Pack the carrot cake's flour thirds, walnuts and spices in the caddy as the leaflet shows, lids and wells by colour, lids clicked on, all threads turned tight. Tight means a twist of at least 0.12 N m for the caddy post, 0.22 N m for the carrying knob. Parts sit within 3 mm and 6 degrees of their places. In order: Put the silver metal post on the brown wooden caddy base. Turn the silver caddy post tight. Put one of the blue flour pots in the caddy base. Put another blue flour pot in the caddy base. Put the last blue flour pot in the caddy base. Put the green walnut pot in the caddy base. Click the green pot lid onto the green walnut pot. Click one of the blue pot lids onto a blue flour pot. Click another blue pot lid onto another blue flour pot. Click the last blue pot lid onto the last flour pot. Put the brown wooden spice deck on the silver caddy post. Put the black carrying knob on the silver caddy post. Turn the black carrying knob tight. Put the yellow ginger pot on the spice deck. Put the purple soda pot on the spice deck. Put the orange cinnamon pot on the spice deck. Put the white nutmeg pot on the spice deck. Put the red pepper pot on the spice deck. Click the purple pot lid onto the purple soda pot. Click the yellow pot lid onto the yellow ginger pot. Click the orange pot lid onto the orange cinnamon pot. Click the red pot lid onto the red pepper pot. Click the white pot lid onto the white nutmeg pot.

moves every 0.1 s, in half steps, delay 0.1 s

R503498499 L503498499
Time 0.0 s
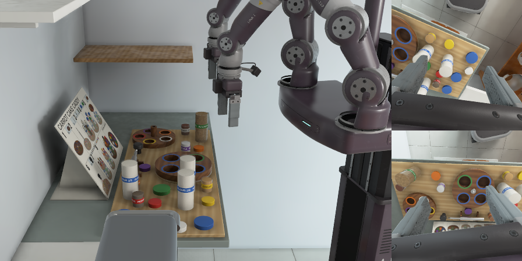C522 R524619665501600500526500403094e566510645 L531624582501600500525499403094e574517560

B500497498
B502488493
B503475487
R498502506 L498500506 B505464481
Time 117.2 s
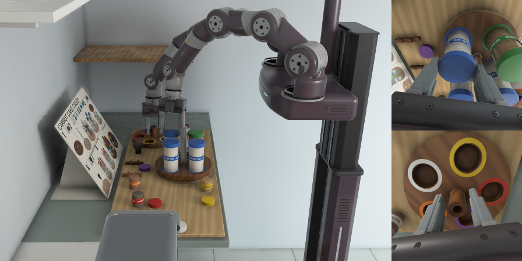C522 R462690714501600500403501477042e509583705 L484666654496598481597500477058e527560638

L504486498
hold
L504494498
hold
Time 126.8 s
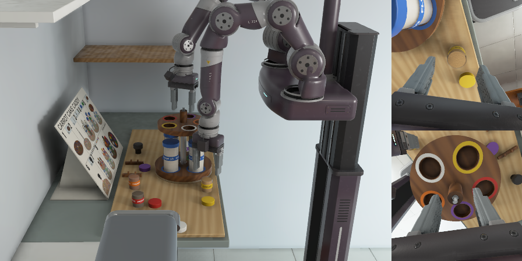C522 R495636643500600500405500532054e538529667 L517679606500600500588500453070e527552605

R453500541503438499500
R449528543502434501500
R450540541500434500500
R452542543500434500500
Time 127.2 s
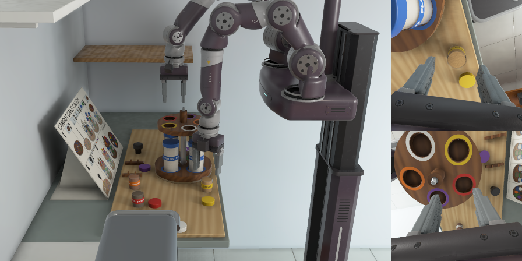C522 R485634651500600500401500490054e533530671 L517679606500600500588500453070e527552605

R454542544501434503500
R452542543501434503500
R450542541501434503500
R450544541501432503500
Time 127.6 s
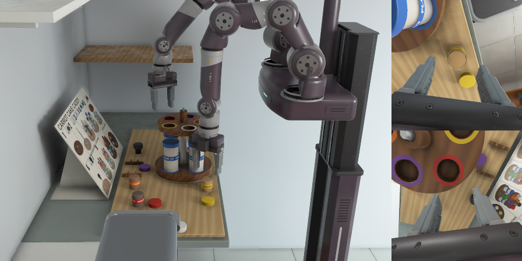C522 R476642659501600500414501449054e524539675 L517679606500600500588500453070e528552605

R451544544501432503500
R451542544501434503500
R452542543501434503500
R452544540501434503500
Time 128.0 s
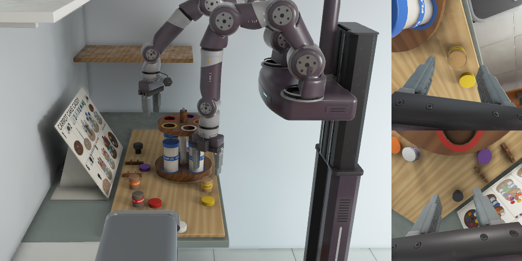C522 R463653669501600500455500411054e516551679 L517679606500600500588500453070e528552605

R453552541502436501500
R455562538501440503500
R465572530501452503500
R478576522501468503500
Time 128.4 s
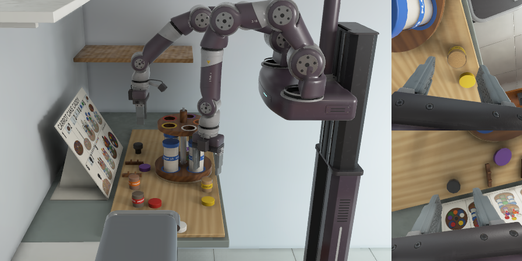C522 R453664677501600499501499400054e509566684 L517679606500600500588500453070e528552605

R489562509501484503500
R498542503
R502522501
R503506499501500503500
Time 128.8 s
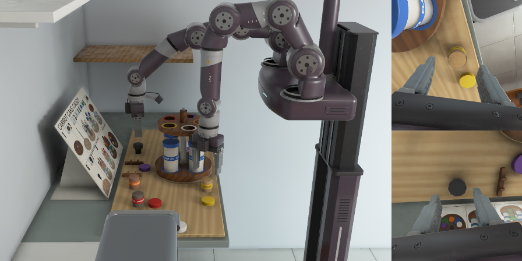C522 R450677680501600500517499401054e506580685 L517679606500600500588500453070e528552605

hold
hold
R501514498500490500500
R499530497500478500500
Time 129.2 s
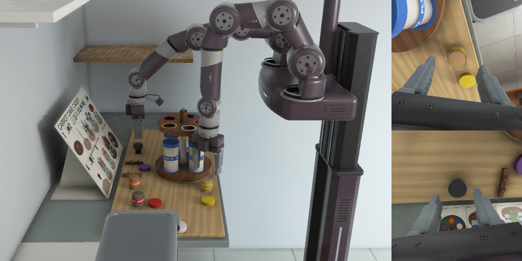C522 R450678680500600500517500401054e506581685 L517679606500600500588500453070e528552605

R499544497502474501500
R498550499502478501500
R500548500500486500500
R503542499
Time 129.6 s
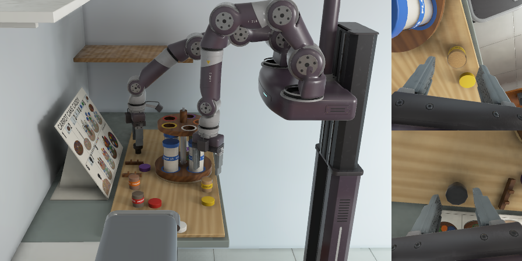C522 R449687679500600500533500406054e506591685 L517679606500600500588500453070e528552605

R503524499
hold
hold
hold
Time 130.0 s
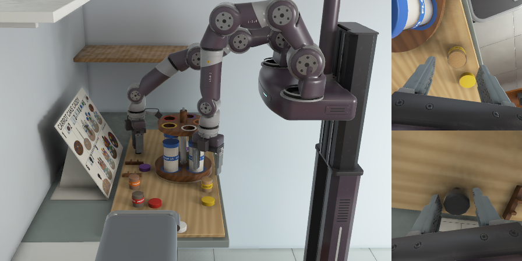C522 R449693679501600500535500406054e507599685 L517679606500600500588500453070e528552605

R503498499499500502460
R503498499499500502460
R503498499502500501461
hold
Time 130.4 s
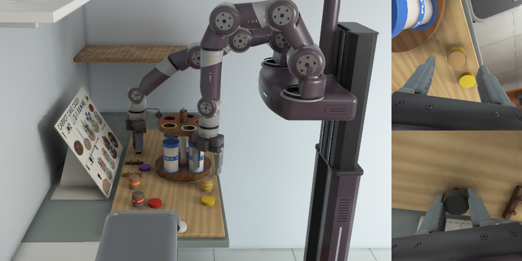C522 R449693679500600500535500406038e507598685 L517679606500600500588500453070e528552605

R503494499
R503482499
R502464501
R504434501
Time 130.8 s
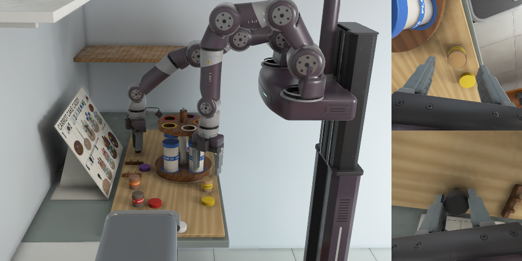C522 R449691679500600501535501406038e507596685 L517679606500600500588500453070e528552605

R506408499
R511394495499490497500
R516394491499478497500
R524402485501462498500
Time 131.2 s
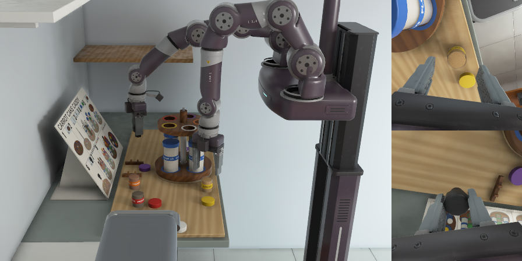C522 R450672679499600500540500408038e507577685 L517679606500600500588500453070e528552605

R533416476501446498500
R538434472501436498500
R539450474501434498500
R539462474501434498500
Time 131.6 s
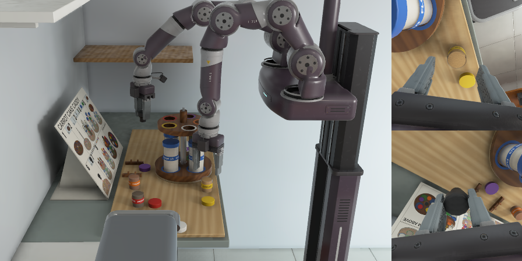C522 R456656674499600500573501431038e511558682 L517679606500600500588500453070e527552605

R539468474501436498500
R539470474501434498500
R539470474501434498500
R538470472498436499500
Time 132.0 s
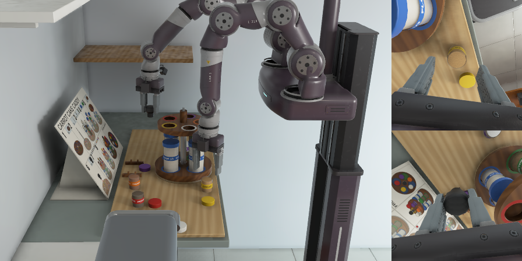C522 R464650668499600501596501474038e517549679 L517679606500600500588500453070e527552605

R539470474498436499500
R539470474501434498500
R538470472503436499500
R537472474500436500500
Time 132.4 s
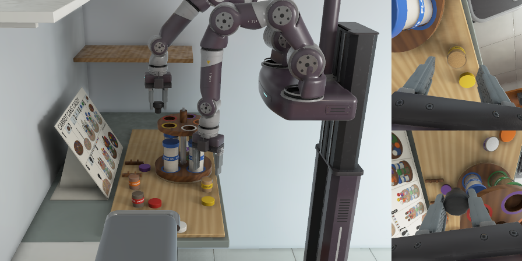C522 R472643663499600500597500522038e522541676 L517679606500600500588500453070e527552605

R538472475500436500500
R538470475500436500500
R538470472501436498500
R538470472501436498500
